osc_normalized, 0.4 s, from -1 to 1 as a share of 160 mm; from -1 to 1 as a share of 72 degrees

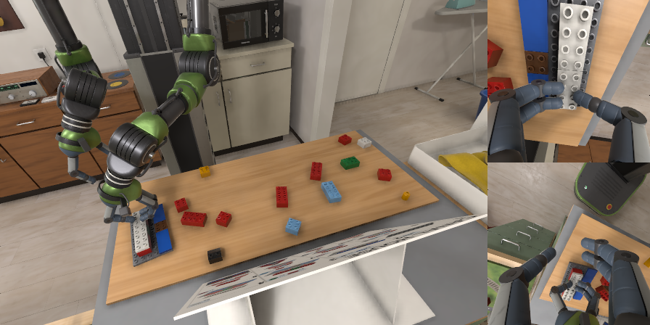R 394 -144 123, 0 0 -100, -63 78 0, 37, tips 0 -28 146, 12 26 146, -12 27 147. L 513 -45 40, 0 0 -100, 28 -96 0, 12, tips 0 14 127, 12 -14 126, -12 -15 126. Camera 941 231 547, -76 4 -64, 13 99 -9

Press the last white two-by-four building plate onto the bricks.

[0.008, -0.001, -0.003, 0.000, 0.000, 0.000, 0.41, 0.000, 0.000, 0.000, 0.000, 0.000, 0.000, 0.000, 0.000, 0.000, 0.005, -0.002, 0.239, 0.000, 0.000, 0.000, 0.36, 0.000, 0.057, 0.006, 0.000, -0.056, 0.008, 0.000, -0.046, 0.006]
